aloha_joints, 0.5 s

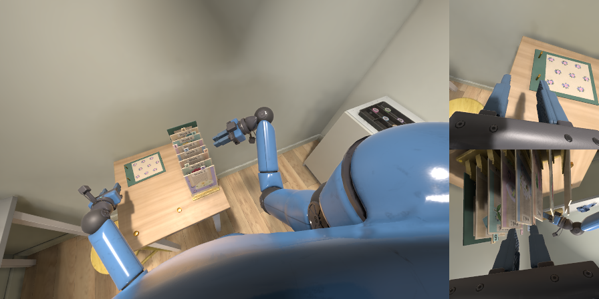R joints 17 14 104 65 -110 -66, 515 -148 1032, 14 85 -51, -98 18 3, 20. L joints 22 -11 114 15 -52 165, 520 345 909, 79 10 -60, 16 -99 4, 42. Torso joints 706. Base. Camera 96 -25 1620, 52 -20 -83, -36 -93 0
[0.385, -0.192, 1.992, 0.261, -0.911, 2.874, 0.44, 0.293, 0.246, 1.818, 1.139, -1.916, -1.151, 0.21, 0.706, 0.000, 0.000, 0.000]

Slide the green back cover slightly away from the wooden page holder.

[0.334, -0.071, 1.839, 0.281, -0.954, 2.777, 0.31, 0.221, 0.266, 1.785, 1.101, -1.943, -1.135, 0.21, 0.706, 0.000, 0.000, 0.000]
